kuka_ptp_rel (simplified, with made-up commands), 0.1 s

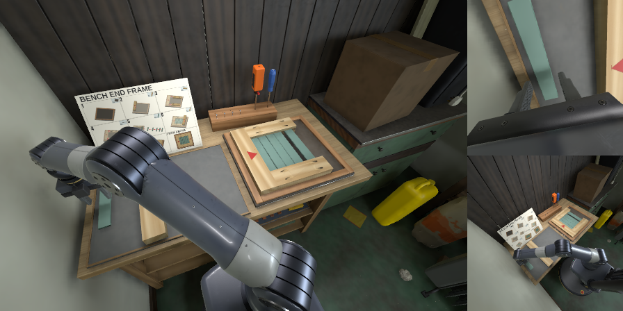R joints -45 60 46 0 74 44, 492 437 75, 0 0 -100, 3 -100 0, 50. Torso joints 507. Base. Head -20 49. Camera 15 128 679, 62 -23 -75, -35 -94 0

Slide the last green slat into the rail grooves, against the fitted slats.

PTP_REL {A1 0.17, A2 0.72, A3 -0.75, A4 0.00, A5 0.04, A6 -0.17}
